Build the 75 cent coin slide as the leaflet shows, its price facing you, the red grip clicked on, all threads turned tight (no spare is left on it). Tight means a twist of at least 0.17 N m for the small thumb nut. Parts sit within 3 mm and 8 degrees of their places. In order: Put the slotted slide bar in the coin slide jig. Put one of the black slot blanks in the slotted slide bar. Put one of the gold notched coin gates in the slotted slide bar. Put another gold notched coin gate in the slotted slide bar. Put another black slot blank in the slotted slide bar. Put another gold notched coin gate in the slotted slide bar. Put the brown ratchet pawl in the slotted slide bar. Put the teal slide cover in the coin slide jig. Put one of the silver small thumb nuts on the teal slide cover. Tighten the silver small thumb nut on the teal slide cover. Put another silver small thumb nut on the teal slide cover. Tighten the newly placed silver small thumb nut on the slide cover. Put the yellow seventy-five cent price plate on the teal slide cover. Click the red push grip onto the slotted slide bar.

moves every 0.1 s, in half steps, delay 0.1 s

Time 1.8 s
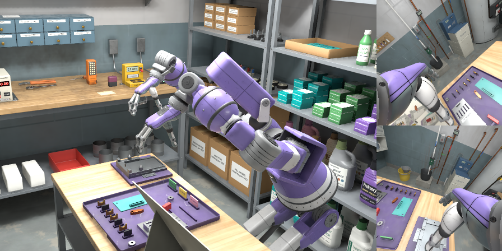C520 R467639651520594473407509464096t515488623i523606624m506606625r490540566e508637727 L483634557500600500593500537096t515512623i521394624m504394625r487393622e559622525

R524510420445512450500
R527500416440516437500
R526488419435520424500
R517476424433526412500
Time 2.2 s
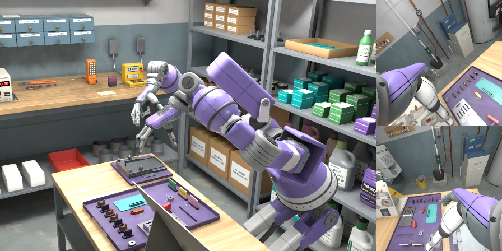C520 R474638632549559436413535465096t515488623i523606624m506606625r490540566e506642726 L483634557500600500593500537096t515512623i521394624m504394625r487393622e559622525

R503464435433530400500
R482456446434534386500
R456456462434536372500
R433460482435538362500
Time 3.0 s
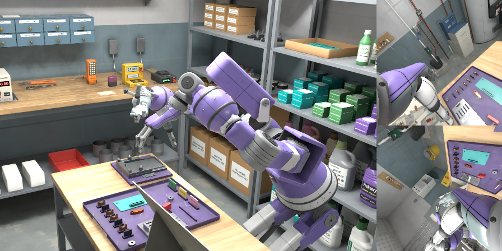C520 R458613623494430428500572430096t515488623i523606624m506606625r490540566e508651729 L483634557500600500593500537096t515512623i521394624m504394625r487393622e559621525

R492438543461516430500e536476535
R484458545463516429500e535480531 Le498502501
R476472543466518427500e532478525 Le500500500
R468486536469524423500e523478517 Le502502499
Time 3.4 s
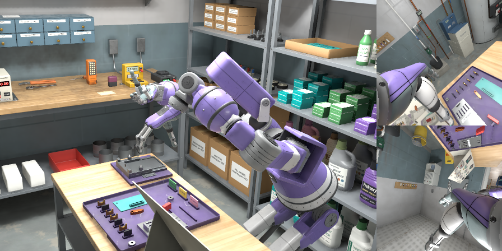C520 R453603633449429452521544413096t515488623i523606624m506606625r490540566e515646735 L483634557500600500593500537096t515512623i521394624m504394625r487393622e559622525

R464504527475528422500
R467536514485528419500
R467582498493524410500
R468638472502518396500
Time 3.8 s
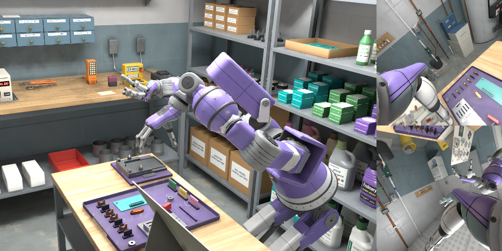C520 R446608637414458471522522405096t515488623i523606624m506606625r490540566e517643736 L483634557500600500593500537096t515512623i521394624m504394625r487393622e559622525

R480684456509516385500e463470461
R501694461516518388500e461470458
R522680486516524393500e468476463
R526650518509532401500e479488475
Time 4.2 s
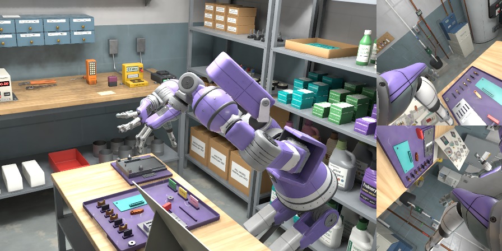C520 R444653631411544487520510402096t515488623i523606624m506606625r490540566e509637728 L483634557500600500593500537096t515512623i521394624m504394625r487393622e559622525

R523612545498538410500e495500496
R519584558488542417500
R519568558486542425500
R520552548486538434500
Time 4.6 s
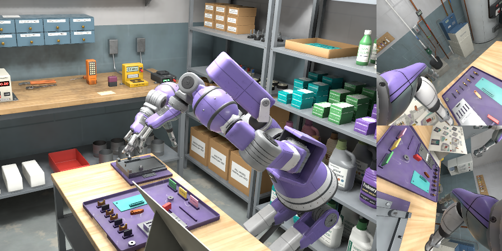C520 R450675642451587503494500400096t515488623i523606624m506606625r490540566e509638728 L483634557500600500593500537096t515512623i521394624m504394625r487393622e559621525

R522538540489534442500
R525530532490530449500
R521522525491524459500
R517516518493520467500
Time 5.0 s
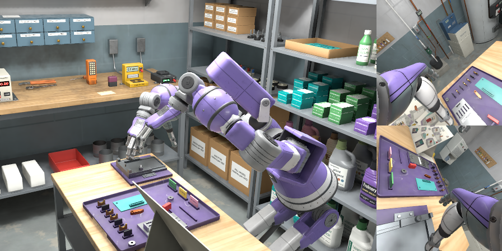C520 R456681649484599503474498404096t515488623i523606624m506606625r490540566e511641730 L483634557500600500593500537096t515512623i521394624m504394625r487393622e559621525

R512510514495514475500
R509506509497508483500e504496503
R505502504498504492500
hold
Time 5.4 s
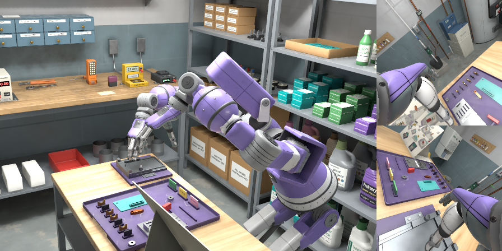C520 R459683651500600500465500406096t515488623i523606624m506606625r490540566e512641731 L483634557500600500593500537096t515512623i521394624m504394625r487393622e559621525

hold
hold
R500496500 L500496500
R500486500e497506499 L501486502e488506502
R500472500e497504499 L503472501e482504505
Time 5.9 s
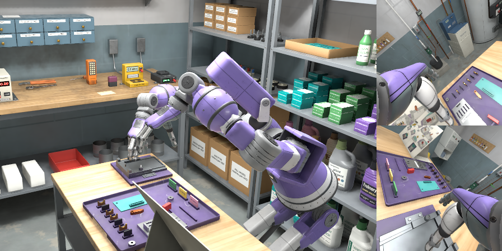C520 R459682651500600500465500406096t515488623i523606624m506606625r490540566e512642731 L483633557500600500593500537096t515512623i521394624m504394625r487393622e558622526

R500462500e496496497 L500460500e482494508
R500450500501500502500e497486495 L502450499500500500500e483482511
R500446500e497480495 L501446502e484474513
R500450500e497476495 L500450500e488472511
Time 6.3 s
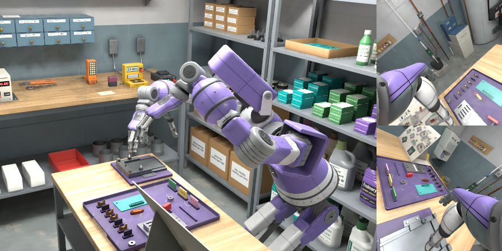C520 R459672651499600500465500406096t515488623i523606624m506606625r490540566e511639730 L483623557500600500593500537096t515512623i521394624m504394625r487393622e554619528

R500452500e499472494 L498452501e491468512
R500456500e500472496 L500456500e494470510
R500462500e500476496 L500462500498500501500e495474507
R499458498e500474496 L500460500e495472507
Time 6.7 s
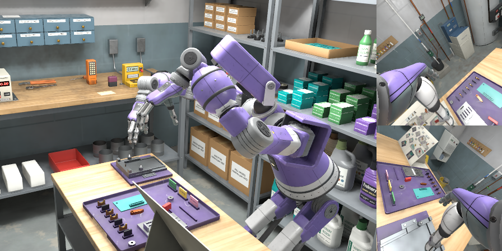C520 R459663651499600500465500406096t515488623i523606624m506606625r490540566e511634729 L483614557500600500593500537096t515512623i521394624m504394625r487393622e553612530

R499454498e499470494 L500454500e496466509
R500454500e500472496 L500454500e494466510
R500456500e500474496 L500456500e494468510
R498458501e499474494 L500458500e494468510
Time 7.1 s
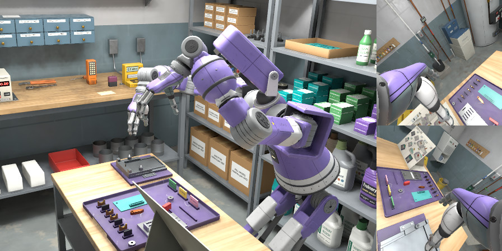C520 R459655651499600500465500406096t515488623i523606624m506606625r490540566e510629728 L483605558499600500593501536096t515512623i521394624m504394625r487393622e552607531

R500462500e499478494 L499464498e494472510
R500468500e501484493 L497468499e492478511
R500474500e501484493 L498474501e493482508
R499486498e501494493 L498486501502500499500e493492508
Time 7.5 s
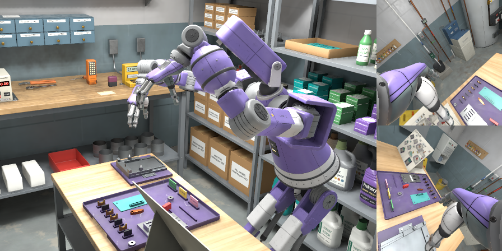C520 R459646651499600500465500406096t515488623i523606624m506606625r490540566e510624727 L483597557499600500593501537096t515512623i521394624m504394625r487393622e550600534

R500500500499500498500e499506494 L497500499e492506507
hold
R500498500500500500500 L500498500
hold
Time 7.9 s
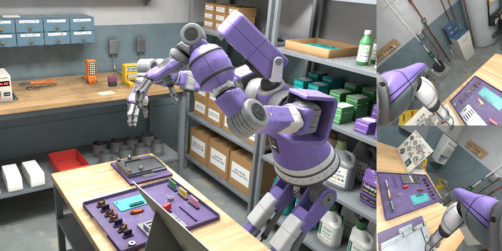C520 R459646651500600500465500406096t515488623i523606624m506606625r490540566e510624726 L483597557500600501593500536096t515512623i521394624m504394625r487393622e549601535

hold
B500500503
B500502511
B501504524
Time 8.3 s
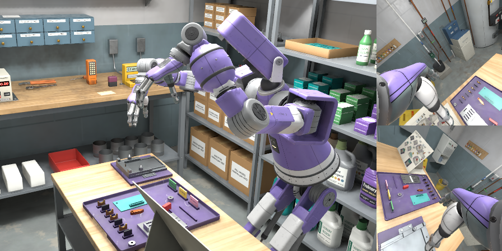C520 R459646649500600500466500406096t515488623i523606624m506606625r490540566e509624725 L484597556500600500593500538096t515512623i521394624m504394625r487393622e551601534

B501505539
B501507552
B501509562
B501510569
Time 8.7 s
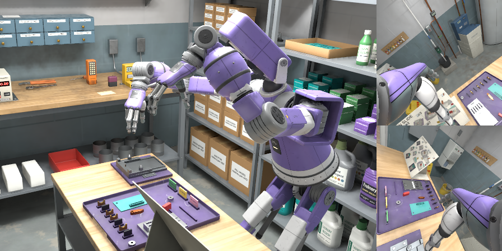C520 R459646626500600500479500402096t515488623i523606624m506606625r490540566e499624708 L497597537500600500587500550096t515512623i521394624m504394625r487393622e566601525

B501510575
B501510577
B501511577
B501511575
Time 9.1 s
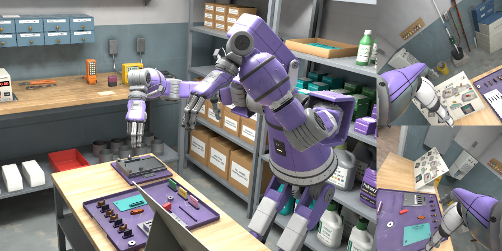C520 R465646595500600500498500400096t515488623i523606624m506606625r490540566e490624687 L520597515500600500575500566096t515512623i521394624m504394625r487393622e586601517

B501509568
B501508561
B501507550
B501505537
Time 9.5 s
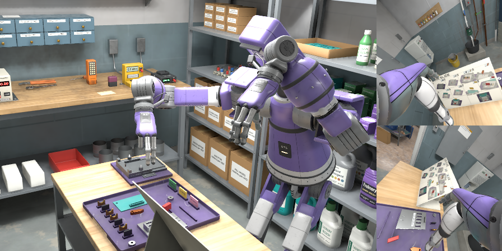C520 R478646563500600500519500402096t515488623i523606624m506606625r490540566e483624654 L548597496500600500560500580096t515512623i521394624m504394625r487393622e617601512

B500503523
hold
hold
hold
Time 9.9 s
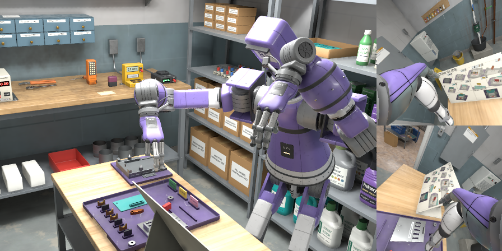C520 R482646558500600500523500403096t515488623i523606624m506606625r490540566e483624649 L554597493500600500557500582096t515512623i521394624m504394625r487393622e622601512

hold
hold
hold
hold
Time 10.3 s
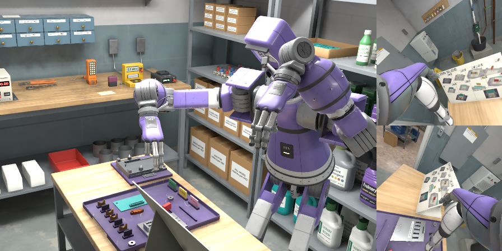C520 R482646558500600500523500403096t515488623i523606624m506606625r490540566e483624649 L554597493500600500557500582096t515512623i521394624m504394625r487393622e622601512

R500522500500494500500
R501548497500486500500
R503582494500478500500
R507602492500474500500
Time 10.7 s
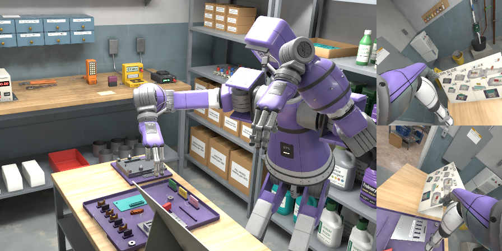C520 R482655557500600500532500405096t515488623i523606624m506606625r490540566e483628649 L554597493500600500557500582096t515512623i521394624m504394625r487393622e622601512

R507614492500474500500
R506614490500474500500
R505612484500476500500
R503606480500480500500e510538472
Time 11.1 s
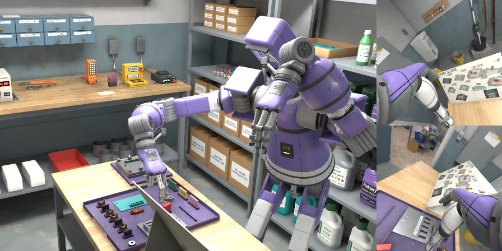C520 R483679555500600500549500413096t515488623i523606624m506606625r490540566e485637645 L554597493500600500557500582096t515512623i521394624m504394625r487393622e622601512

R499586482498486501500e509530475
R499566487498490501500e507524480
R501550493
R501536497
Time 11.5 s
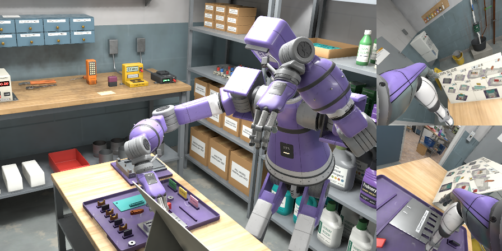C520 R483693552500600500555500417096t515488623i523606624m506606625r490540566e486642641 L554597493500600500557500582096t515512623i521394624m504394625r487393622e622601512

R500518500
hold
R500500500
hold
hold
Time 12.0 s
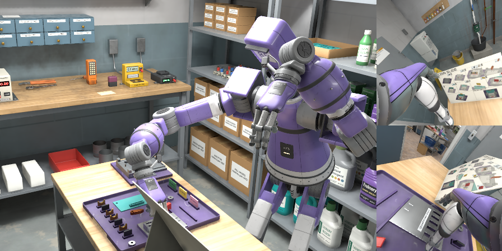C520 R483697552500600500555500417096t515488623i523606624m506606625r490540566e487644641 L554597493500600500557500582096t515512623i521394624m504394625r487393622e622601512

hold
R478500505
R457502510
R448508513501500502500
R454514512
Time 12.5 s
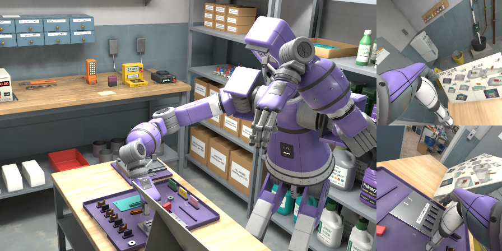C520 R478697553500600500555500417096t515488623i523606624m506606625r490540566e487643640 L554597493500600500557500582096t515512623i521394624m504394625r487393622e622601512

R470520508
R489524504
R493518508
R489508517
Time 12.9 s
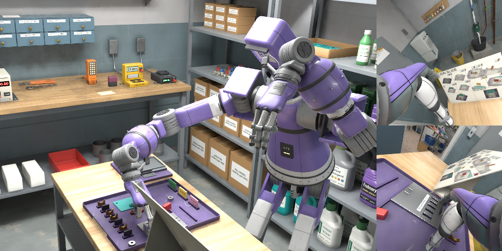C520 R472702555500600500555500417096t515488623i523606624m506606625r490540566e487645639 L554597493500600500557500582096t515512623i521394624m504394625r487393622e622601512

R487502521
R485502522
R487500521
R490498519
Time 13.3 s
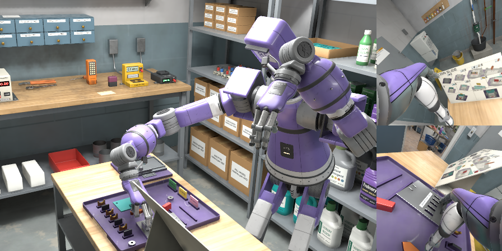C520 R469702559499600500555500417096t515488623i523606624m506608625r490540566e487644642 L554597493500600500557500582096t515512623i521394624m504394625r487393622e622601512

R501482506500504500500m501498500
R517470493500510500500m500497500
R537474480500522500500
R551490476502532499500m500500501e497488524
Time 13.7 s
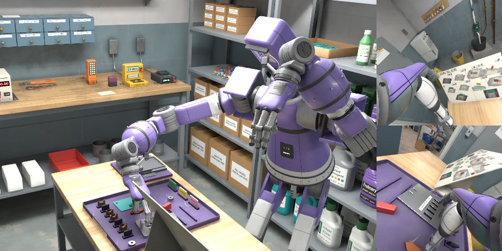C520 R472697559499600500549501413096t515488623i523606624m506605625r490540566e487643645 L554597493500600500557500582096t515512623i521394624m504394625r487393622e622601512

R552500478500530500500m500501500
R539500483497522499500
R523500492499512498500
hold
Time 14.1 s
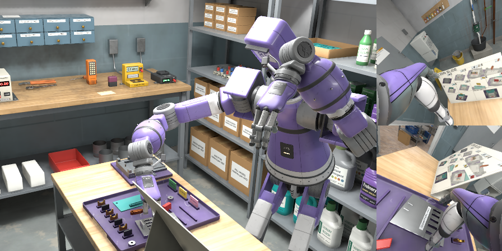C520 R481697555500600500533500406096t515488623i523606624m506606625r490540566e486642648 L554597493500600500557500582096t515512623i521394624m504394625r487393622e622601512

hold
hold
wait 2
R498516497498494501500
R499530494498490501500
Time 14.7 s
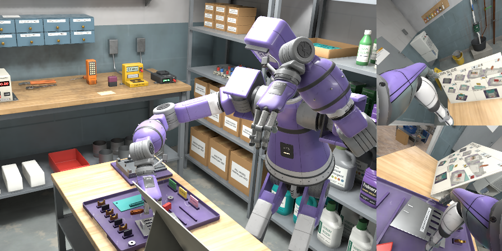C520 R481697555500600500533500406096t515488623i523606624m506606625r490540566e487642648 L554597493500600500557500582096t515512623i521394624m504394625r487393622e622601512

R500534496500490500500
R501530497500494500500
R500524500
R500518500
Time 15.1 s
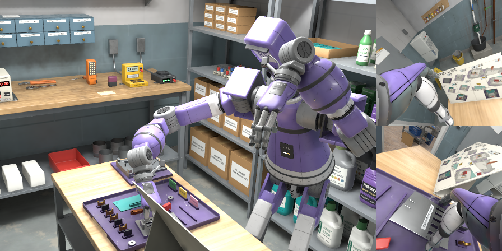C520 R480703554500600500539500408096t515488623i523606624m506606625r490540566e487645646 L554597493500600500557500582096t515512623i521394624m504394625r487393622e622601512

hold
R500504500
hold
Rt500505501i500492501m500494500
hold
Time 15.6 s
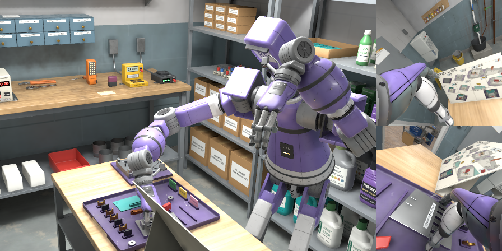C520 R481706554499600500539500408096t515488623i523605624m506606625r490540566e488646645 L554597493500600500557500582096t515512623i521394624m504394625r487393622e622601512

Rt500504501i500493500m500494500
Ri501500500m500494500
hold
Rt500508502i500494501m500497501
Rt500521503i499487502m500491501r500500498
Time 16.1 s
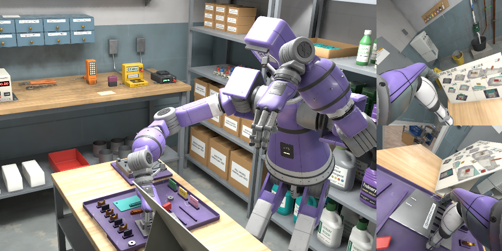C520 R481706554499600500539500408093t515491624i524600625m506600625r490540566e488646645 L554597493500600500557500582096t515512623i521394624m504394625r487393622e622601512

Rt501533502i499482501m500484500r500500497
Rt501537502i499481502m500482500r500500497
Rt501536501r500500497
Rr500500497
Rr500500497
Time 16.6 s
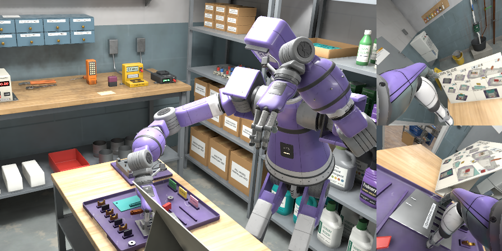C520 R481706554499600500539500408090t515494624i524598625m506599625r490541562e488646645 L554597493500600500557500582096t515512623i521394624m504394625r487393622e622601512

Ri499481501r500500497
R500492500
R500478500t501535501r500501497
R499450507498506501500
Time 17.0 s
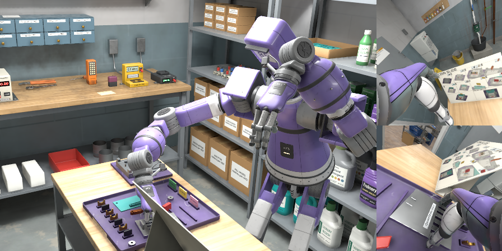C520 R481705554499600500539500408090t515494624i524598625m507599625r490541558e488645646 L554597493500600500557500582096t515512623i521394624m504394625r487393622e622601512

R496424523498518501500
R492420548500538500500r500501499
R490442577501558497500
R489470595501570497500
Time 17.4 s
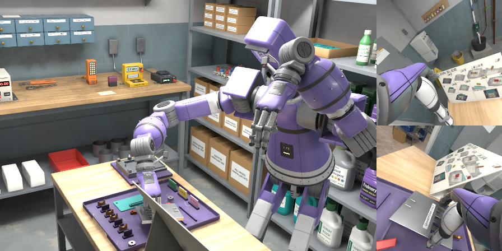C520 R479692561498600500521500402090t515494624i524598625m507599625r490542556e487636660 L554597493500600500557500582096t515512623i521394624m504394625r487393622e622601512

R489484600499574498500
R490490597499574498500
R490492597499576498500
R490492597499576498500
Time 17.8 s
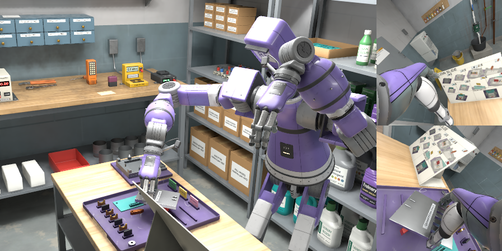C520 R477689582499600500469499405090t515494624i524598625m507599625r490542556e492620679 L554597493500600500557500582096t515512623i521394624m504394625r487393622e622601512

R489492595501574497500
R487494596501576497500
R487494596500576500500e529454536
R487494596500576500500t503535501r500501500
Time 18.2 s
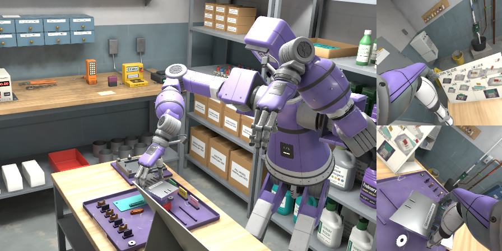C520 R475688599499600500429500430090t515494624i524598625m507599625r490542556e496609686 L554597493500600500557500582096t515512623i521394624m504394625r487393622e622601512

R487492596500576500500
R488494598501574497500
R486494599501576497500
R487494596502574499500
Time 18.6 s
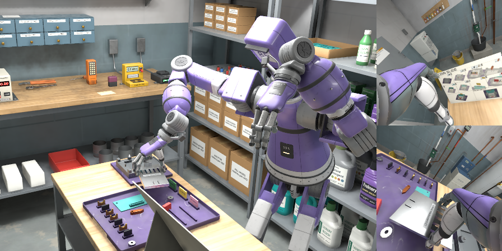C520 R472687620499600500403499476090t516494625i524598625m507599625r490543556e502601691 L554597493500600500557500582096t515512623i521394624m504394625r487393622e622601512

R487494596502576499500
R485494597500576500500
R485494597500576500500
R488494598502574499500
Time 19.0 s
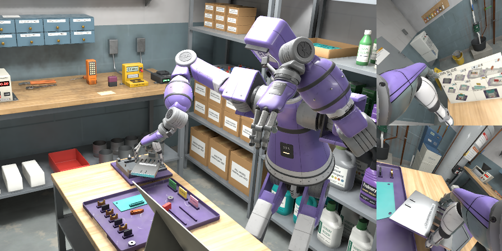C520 R469686642500600500406500535090t516494625i524598625m507599625r490543556e507596695 L554597493500600500557500582096t515512623i521394624m504394625r487393622e622601512

R488494598502574499500e518492513
R489496586502566499500t500535501i498480501e514498513
R491500574500556500500
R494508551500540500500
